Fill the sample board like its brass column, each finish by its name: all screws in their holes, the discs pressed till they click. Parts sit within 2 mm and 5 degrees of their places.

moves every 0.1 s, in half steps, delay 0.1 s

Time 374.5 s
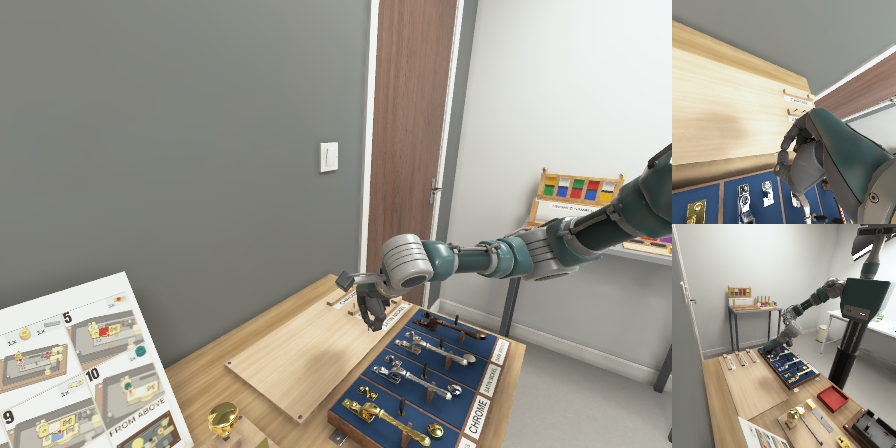C518 R519602385504600502472499596000t518536606i519552608m506543568r490541561l479540555e602563388

R508522444499514498500
R504532471
R502524490
hold
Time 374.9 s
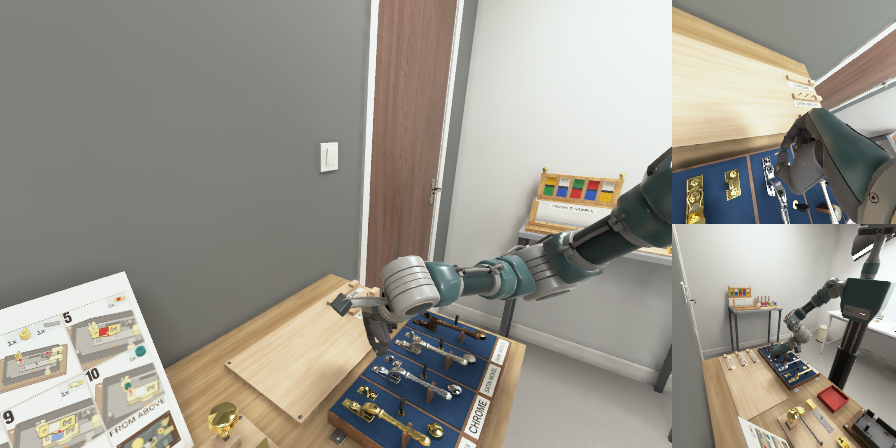C518 R520607377505600501479500598000t518536606i519552608m506543568r490541561l479540555e600568384

hold
hold
R505508488504500502500
R509518482508500504500
R507518484507500502500e505504496
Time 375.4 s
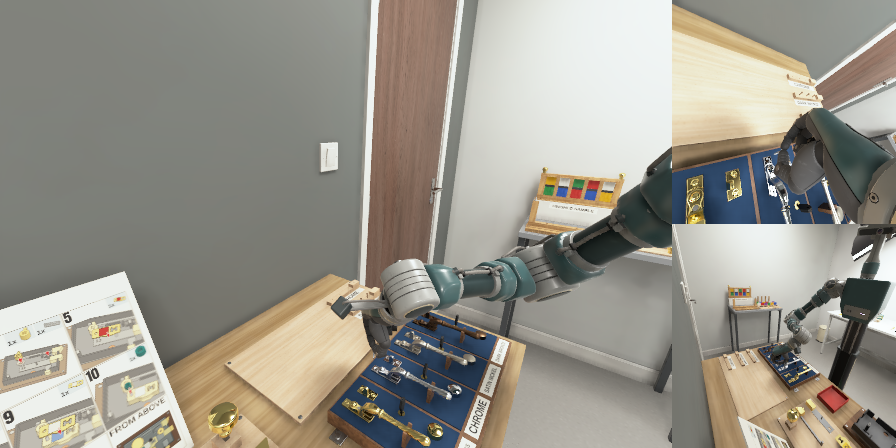C518 R521608376504600503478498598000t518536606i519552608m506543568r490541561l479540555e601569383

R502512493e501498502
R502510499
R502512499
R502512499
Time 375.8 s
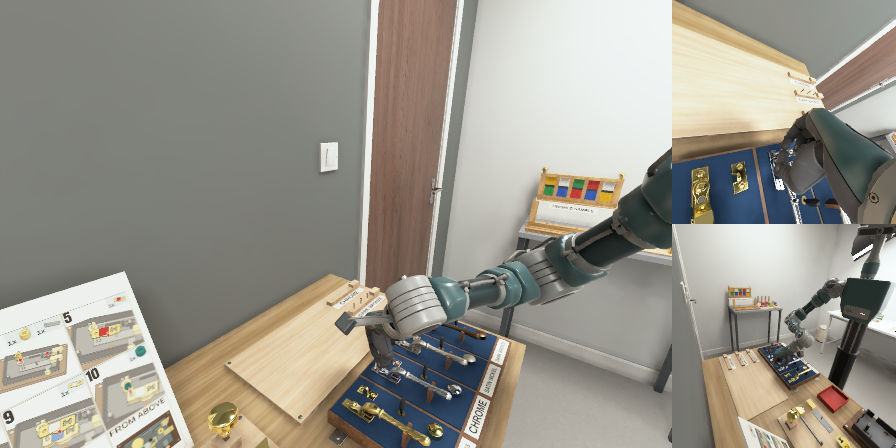C518 R521611375503600505478496598000t518536606i519552608m506543568r490541561l479540555e601569382

R500512497
R500512497
R502510496t499502499i500499499
Rt500501500i500499500
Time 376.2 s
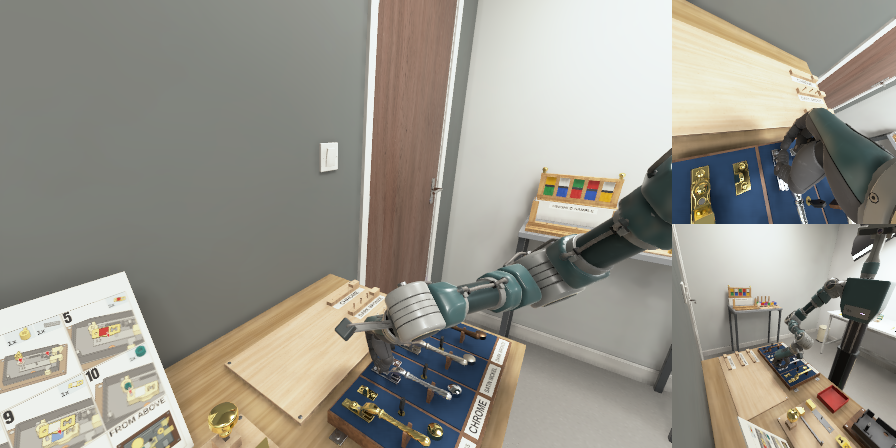C518 R521614375503600505479496598000t518536606i519552608m506543568r490541561l479540555e601570382

Rt500499500i500501500
R500500497t501498500
Rt501497500i500503500
Rt500496500i499508500m500500502r500500502l500500502
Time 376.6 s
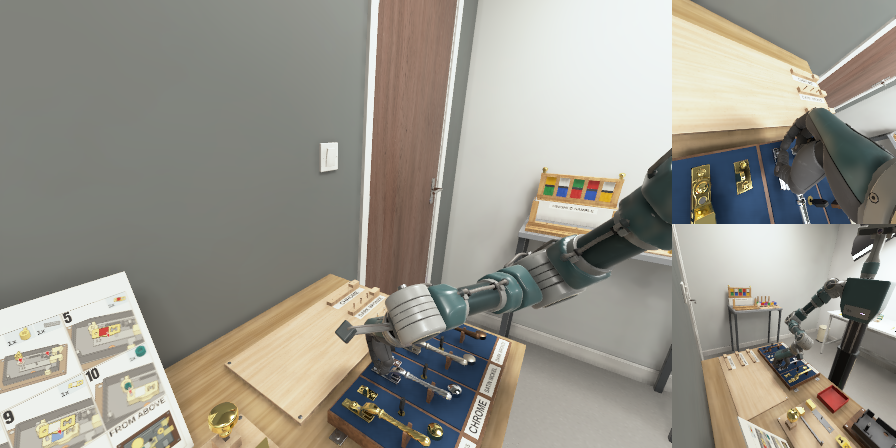C518 R521615375503600505479496598000t518535606i519552608m506543568r490541561l479540555e601570382

Rt500498500i499507500m500499503r500499503l500499502
Rt499500500m500500504l500499503
Rr500500502l500499503
Rt500501500m500500502r500500502l500500502
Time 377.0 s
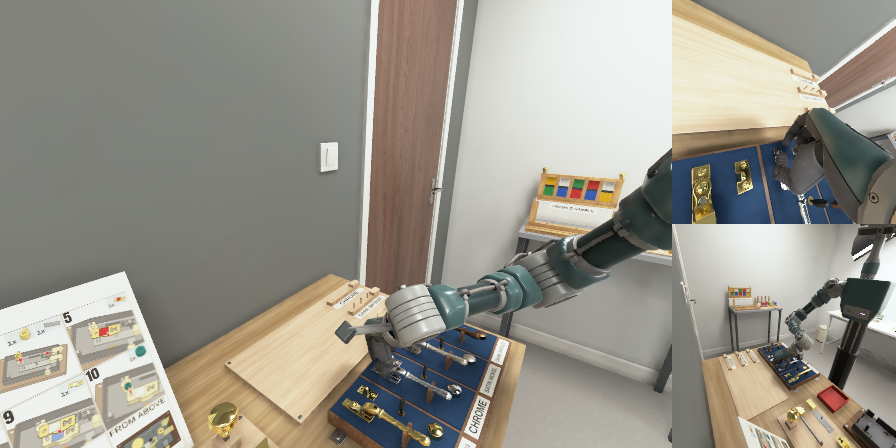C518 R521615375503600505479496598003t517533606i518560608m506543572r490540564l479539558e601570382

Rm500500502r500500502
hold
Rm500501501
R500496497t500498500i500502500
R500482497
R500466500
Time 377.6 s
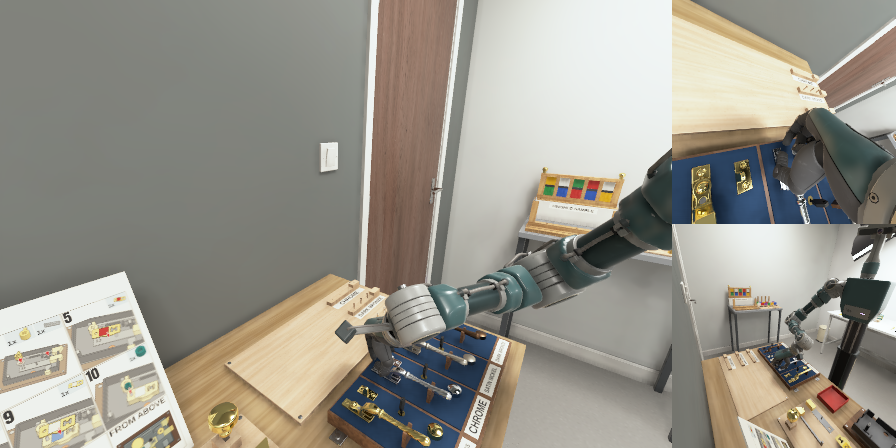C518 R521613375503600505478496598005t518533606i518561608m506544574r490540566l478539559e601569382

R503452513500494500500
R506446529500488500500
R509456552500476500500
R511472571499468498500e555440558
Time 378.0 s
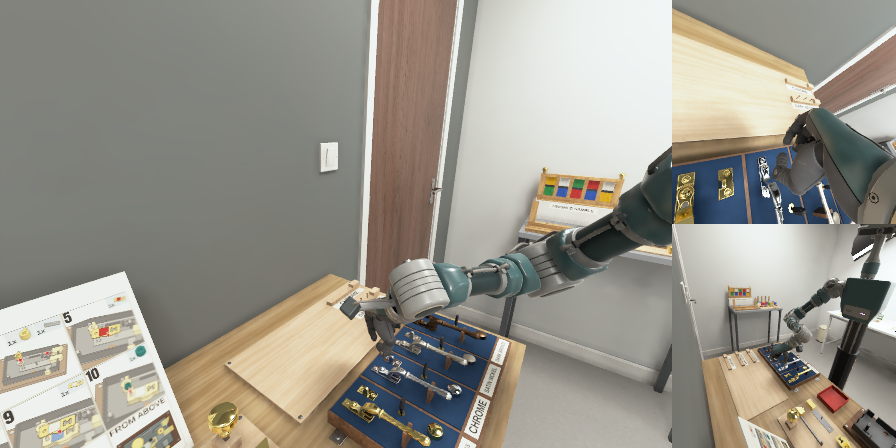C518 R522604382503600505469496595006t518532606i518562608m506544574r490540566l478539559e605564388

R513486582499464498500
R513494585497464500500
R513498582497462500500
R513498582499462498500
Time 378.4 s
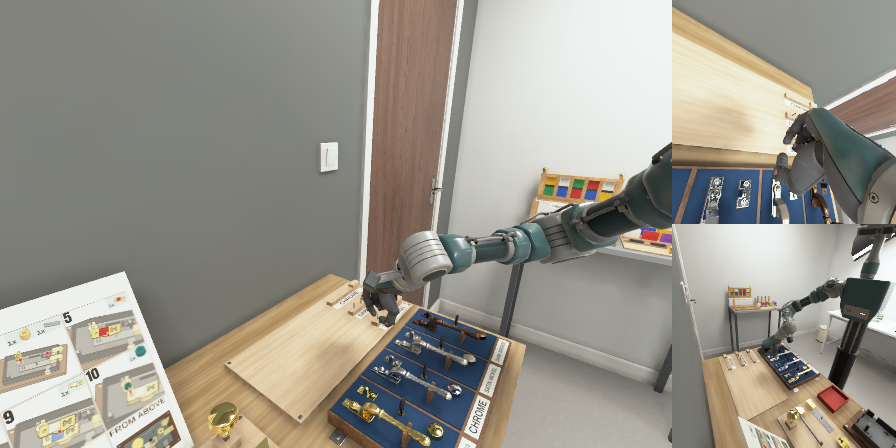C518 R525602400503600504445498584006t518532606i518562608m506544574r490540566l478539559e618551398

R513504582499462498500
R512510581499464498500
R511524571500470500500
R508538558501476502500
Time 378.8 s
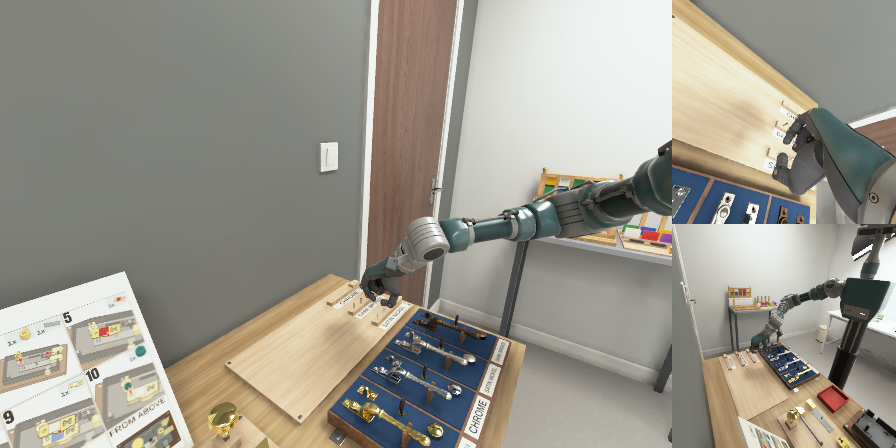C518 R527605417503600505426500567006t518532606i518562608m506544574r490540566l478539559e626541402

R507544533500484500500
R504538515500492500500
R500524500
R500508497
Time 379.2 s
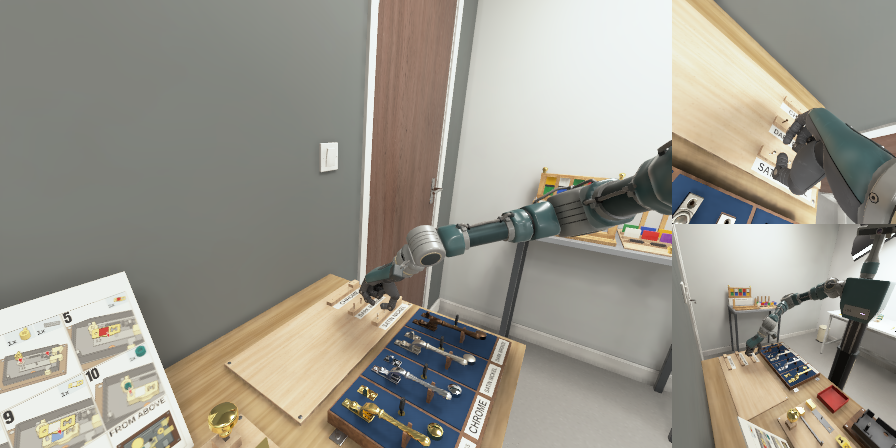C518 R528613422503600504421500561006t518532606i518562608m506544574r490540566l478539559e626542401

hold
hold
R500510497
R500520497
R502522496
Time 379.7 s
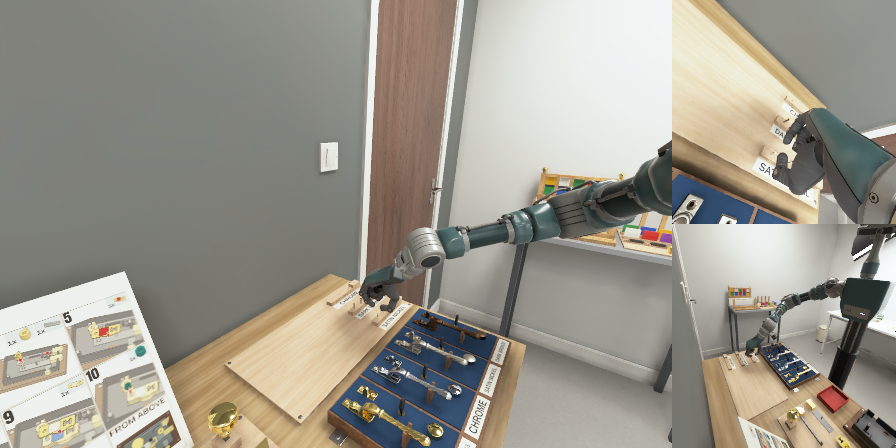C518 R528614422503600505421500561006t518532606i518562608m506544574r490540566l478539559e626543401

R502516496
R500508497
hold
hold
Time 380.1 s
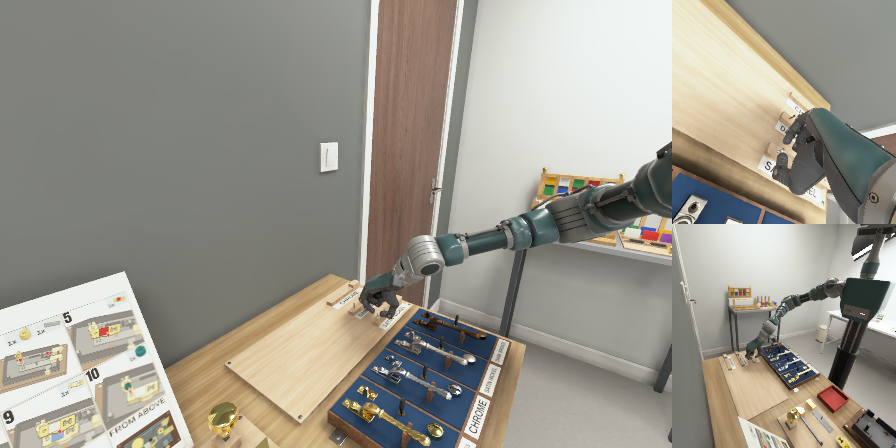C518 R528617422503600505421500561006t518532606i518562608m506544574r490540566l478539559e625544400

Rt500502500i500497500
Rt500505500i500495500
Ri500495500
Ri501495500
Ri501495500
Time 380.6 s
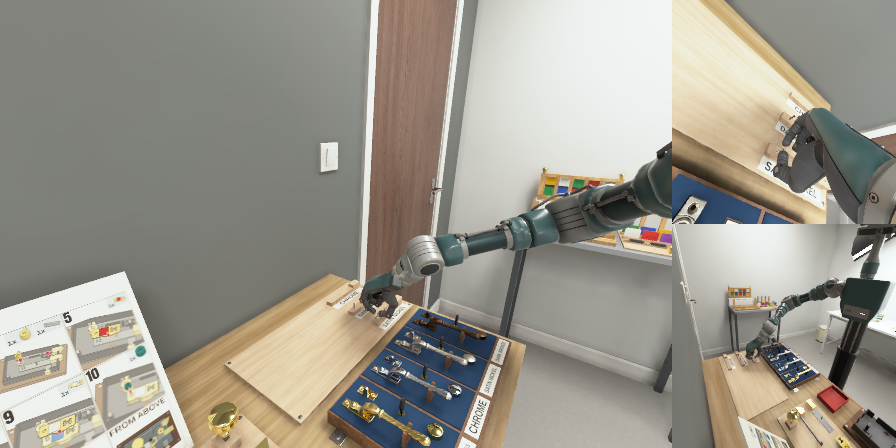C518 R528617422503600505421500561000t518536606i518557608m506544574r490540566l478539559e625544400

Rt500501500i501495499
Rt500502500i500496499
Rt500499500i500499500
Rt500500499i500498499m500500498r500500498l501500499
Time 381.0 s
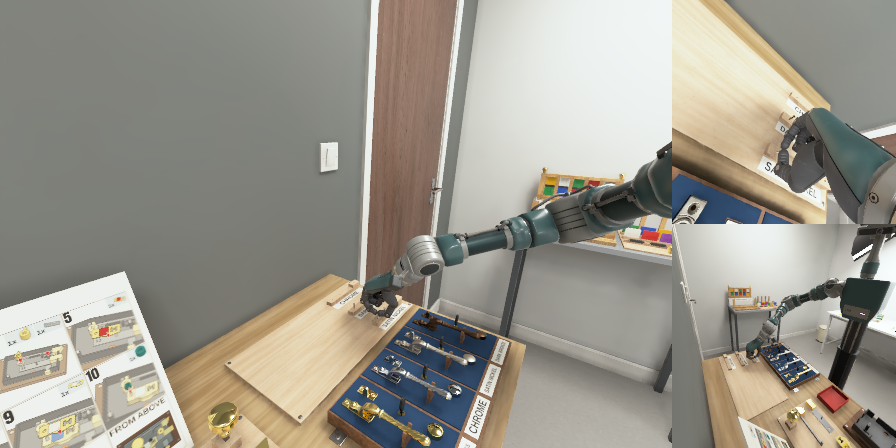C518 R528617422503600505421500561000t518537606i519553608m506544574r490540566l478539559e625544400

R502492499m500500497r500500497l501500498
R500486497t500502499i500497498m500500497l500500497
R500488497i500498499m500500497r500500497
Rm500500497r500501498l500501498e499490506
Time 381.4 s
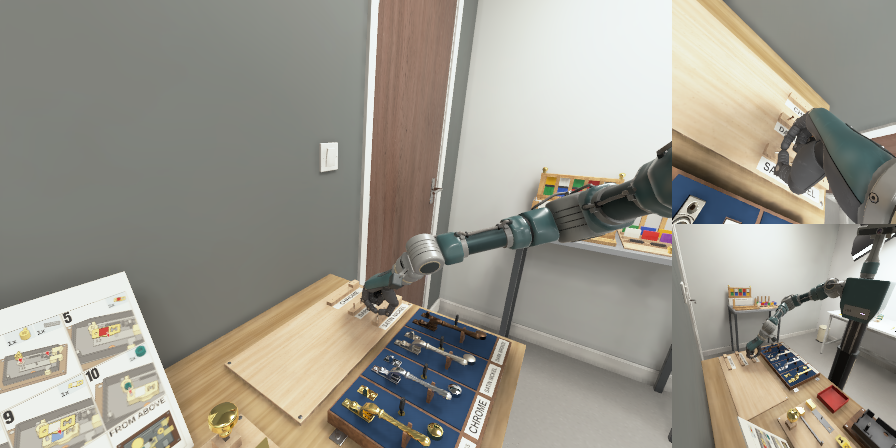C518 R528616422503600505421500561000t517537606i519552608m507544571r490540563l479540557e626543401

hold
Rr500501499
R502496496
R502484496
